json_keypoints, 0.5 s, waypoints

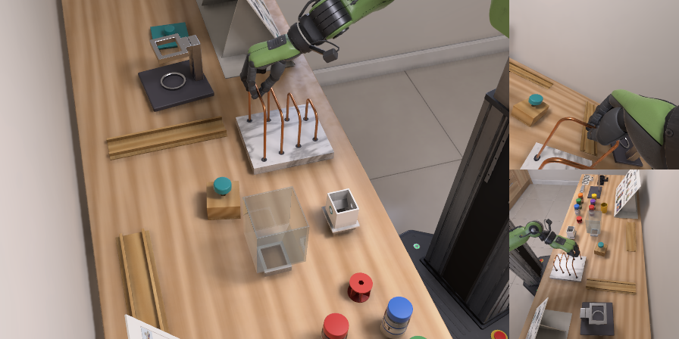R 433 -336 173, 24 -5 -97, 87 -42 24, 0, tips 15 42 124, 23 52 125, 6 52 125, -10 41 61. Base. Camera 939 524 1067, -33 -57 -76, -86 50 0
{"arm": {"points": [403.8, -329.4, 289.2, 424.0, -331.3, 170.5, 441.4, -339.8, 175.2], "thumb": [15.1, 41.9, 124.3], "index": [23.3, 51.8, 124.9], "middle": [6.2, 51.8, 124.6], "ring": [-10.0, 41.2, 60.8]}, "base": [0.0, 0.0, 0.000]}

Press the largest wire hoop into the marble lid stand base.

{"arm": {"points": [403.2, -329.6, 282.7, 423.2, -331.3, 164.0, 440.7, -339.7, 168.8], "thumb": [15.8, 45.3, 123.3], "index": [22.9, 50.1, 124.2], "middle": [6.5, 50.9, 124.4], "ring": [-10.0, 41.3, 61.4]}, "base": [0.1, 0.0, 0.000]}
